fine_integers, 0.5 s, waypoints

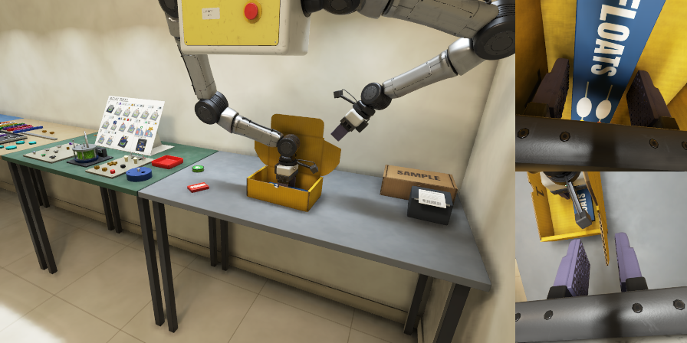R 283 -222 249, 3 61 -79, 100 -5 1, 30. L 233 -60 24, 0 0 -100, -100 5 0, 62. Base. Camera -758 -396 503, 84 39 -37, 43 -90 2
28272,-22223,24893,-18902,-18090,-6508,2996,23266,-5974,2384,21687,-22694,33,6226,0,0,0

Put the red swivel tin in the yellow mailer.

28270,-22208,24896,-18900,-18087,-6509,2996,20537,-4417,11376,23017,-21444,1,9400,-3,2,2
